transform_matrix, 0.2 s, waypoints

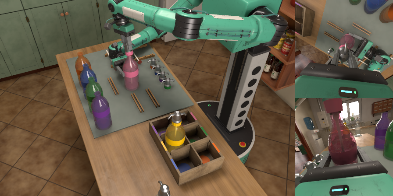R 601 -81 114, -6 100 4, 100 6 0, 79. L 602 -95 259, -7 22 -97, 27 -93 -23, 27. Base. Camera 979 984 1055, -28 -64 -71, -91 42 -2
right matrix: -0.002 0.998 -0.064 0.601 -0.038 0.064 0.997 -0.081 0.999 0.005 0.037 0.114; gripper: 0.079
left matrix: 0.960 0.271 -0.068 0.602 0.279 -0.934 0.221 -0.095 -0.003 -0.231 -0.973 0.259; gripper: 0.027
base: 0.000 0.000 0.000

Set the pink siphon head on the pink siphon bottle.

right matrix: -0.002 0.998 -0.064 0.601 -0.041 0.064 0.997 -0.081 0.999 0.005 0.041 0.115; gripper: 0.069
left matrix: 0.960 0.272 -0.065 0.600 0.280 -0.932 0.229 -0.091 0.002 -0.238 -0.971 0.257; gripper: 0.017
